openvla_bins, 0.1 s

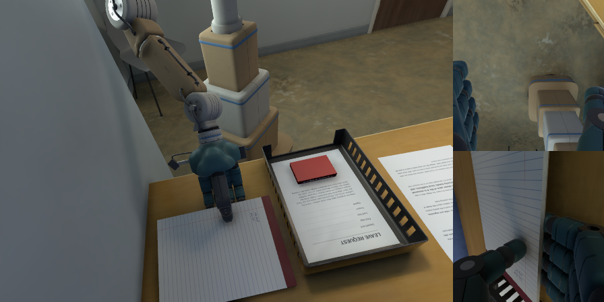R 0 152 623, 21 97 11, -3 -10 99, 6, tips 0 -16 176, 43 16 185, 14 16 185, -14 16 185, -43 16 185. L 647 -517 720, 14 66 73, -58 66 -48, 156, tips 0 97 180, 43 -93 183, 14 -93 183, -14 -93 183, -43 -93 183. Camera 598, -14 -67 -73

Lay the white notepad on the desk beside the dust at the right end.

128 128 128 138 126 129 9 128 128 128 128 128 128 128 128 128 128 128 128 128 128 128 128 128 128 128 128 128 255 128 128 128 128 128 128 128 128 128 128 128 128 128 128 128
